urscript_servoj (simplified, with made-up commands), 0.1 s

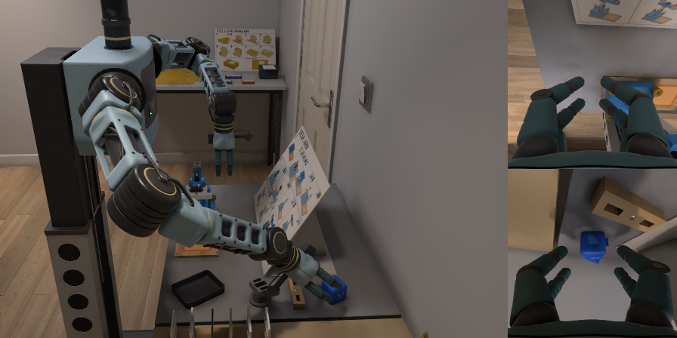R joints 51 69 -90 98 -143 14 128, 525 -289 869, 64 31 -71, -43 90 0, 67, tips 19 -42 131, 19 42 131, -19 42 131, -19 -42 131. L joints 76 66 -106 137 -115 75 -14, 302 199 930, 0 0 -100, 2 -100 0, 21, tips 19 19 131, 19 -19 131, -19 -19 131, -19 19 131. Torso joints 792. Base. Camera 294 -1145 1572, 7 90 -43, 100 -7 2
right: servoj([0.8941, 1.2038, -1.5791, 1.7163, -2.5041, 0.2390, 2.2419])
right: rq_move(101)
right: set_thumb([0.019, -0.042, 0.131])
right: set_index([0.019, 0.042, 0.131])
right: set_middle([-0.019, 0.042, 0.131])
right: set_ring([-0.019, -0.042, 0.131])
left: servoj([1.3257, 1.1471, -1.8443, 2.3887, -2.0115, 1.3134, -0.2377])
left: rq_move(206)
left: set_thumb([0.019, 0.019, 0.131])
left: set_index([0.019, -0.019, 0.131])
left: set_middle([-0.019, -0.019, 0.131])
left: set_ring([-0.019, 0.019, 0.131])
set_torso([0.792])
set_base([0.000, 0.000, 0.0000])

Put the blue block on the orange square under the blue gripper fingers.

right: servoj([0.8892, 1.2034, -1.5731, 1.7175, -2.5121, 0.2399, 2.2461])
right: rq_move(100)
left: rq_move(207)
set_base([0.000, 0.000, -0.0001])
